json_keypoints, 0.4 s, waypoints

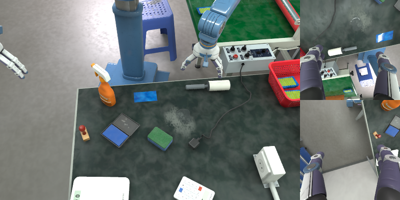R 658 -224 1114, 0 0 -100, 0 100 0, 126, tips 0 -75 146, 12 74 147, -12 74 147. L 420 454 1008, -5 1 -100, 0 -100 -1, 126, tips 0 75 146, 12 -74 147, -12 -74 147. Camera 1135 399 1776, -56 -12 -82, -21 98 0
{"right": {"points": [658.4, -224.3, 1233.7, 658.1, -297.5, 1113.8, 658.2, -151.4, 1113.7], "thumb": [0.0, -74.9, 145.6], "index": [11.5, 73.6, 146.7], "middle": [-11.5, 73.6, 146.7]}, "left": {"points": [426.7, 452.3, 1127.7, 420.0, 381.0, 1006.8, 420.7, 527.1, 1008.9], "thumb": [0.0, 74.8, 145.5], "index": [11.5, -73.7, 146.6], "middle": [-11.5, -73.7, 146.6]}}

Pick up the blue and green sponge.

{"right": {"points": [659.9, -224.5, 1233.9, 659.7, -297.6, 1113.9, 659.8, -151.5, 1113.8]}, "left": {"points": [439.4, 442.7, 1129.6, 438.5, 383.8, 1007.9, 429.2, 507.9, 1011.6], "thumb": [0.0, 60.5, 147.0], "index": [11.5, -61.0, 148.1], "middle": [-11.5, -61.0, 148.1]}}
